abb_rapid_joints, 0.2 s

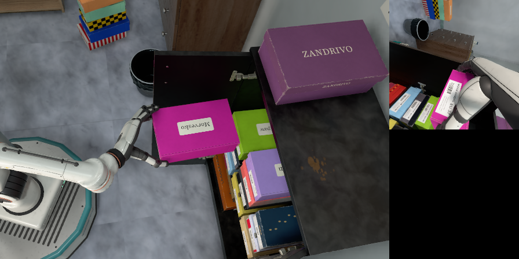R joints -6 -11 106 -91 -74 42, 569 265 818, 79 43 -44, -48 88 -1, 136, tips 22 -26 168, 30 159 171, 6 158 173, -17 164 162, -40 152 142. Torso joints 6. Base. Camera 677 -199 1983, 0 42 -91, 96 26 12
MoveAbsJ [-6.4,-11.4,106.1,-90.6,-73.5,42.3], vmax, fine, tool0;
g_MoveTo 136.3;
Set_thumb [22.1,-25.9,168.4];
Set_index [30.3,158.9,170.6];
Set_middle [5.7,157.9,172.8];
Set_ring [-17.2,164.2,162.2];
Set_little [-39.8,151.8,142.5];
Set_torso [5.8];
Set_base [0.0,0.0,0.0];

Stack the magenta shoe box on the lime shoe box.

MoveAbsJ [-7.8,-6.8,102.2,-90.6,-71.4,40.9], vmax, fine, tool0;
Set_thumb [18.7,0.2,174.3];
Set_index [31.3,137.4,177.2];
Set_middle [3.9,145.0,175.2];
Set_ring [-16.7,159.9,164.1];
Set_base [0.1,0.0,0.0];
